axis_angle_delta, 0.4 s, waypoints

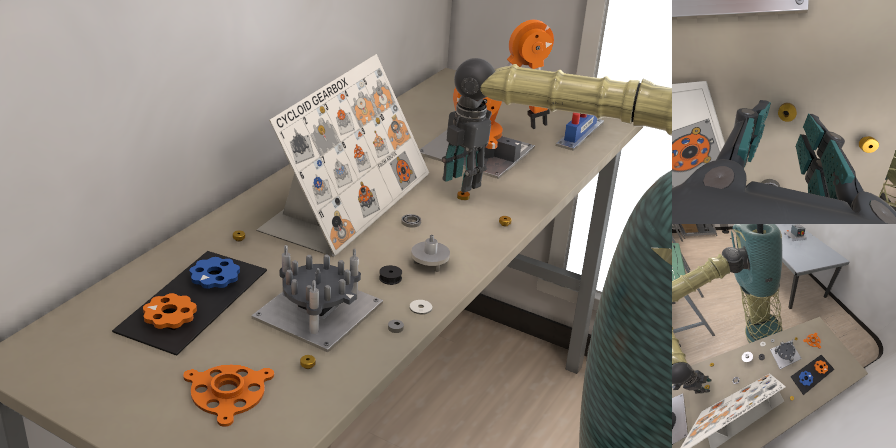R 756 -623 904, 4 1 -100, -96 28 -3, 47. Base. Camera -121 1034 1888, 51 -69 -51, -80 -60 1

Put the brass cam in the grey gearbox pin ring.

position: 0.1 -1.2 -0.9; rotation: -0.11 0.40 -0.91 3.5
base: 0.0 0.0 0.0
